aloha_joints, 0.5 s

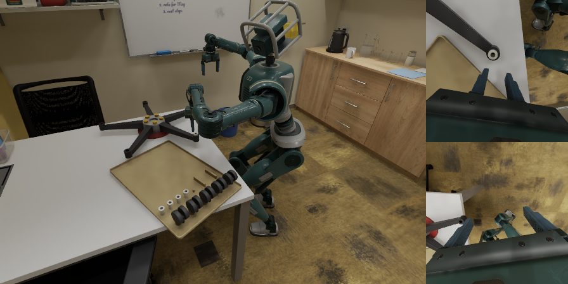R joints 112 80 -88 109 -78 110 -104, 368 -401 232, 1 0 -100, -70 -72 -1, 110. L joints 92 50 -88 124 93 -92 -15, 367 169 115, 0 0 -100, -100 -2 0, 37. Torso joints 248. Base. Camera 168 1187 733, 10 -82 -56, -99 -11 -1
[1.598, 0.864, -1.531, 2.161, 1.617, -1.613, -0.254, 0.33, 1.955, 1.397, -1.544, 1.911, -1.370, 1.921, -1.820, 1.00, 0.248, 0.000, 0.000, 0.000]

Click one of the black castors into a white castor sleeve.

[1.644, 1.172, -1.542, 2.335, 1.664, -1.622, 0.641, 0.39, 1.959, 1.395, -1.542, 1.909, -1.368, 1.926, -1.819, 1.00, 0.246, 0.000, 0.000, 0.000]
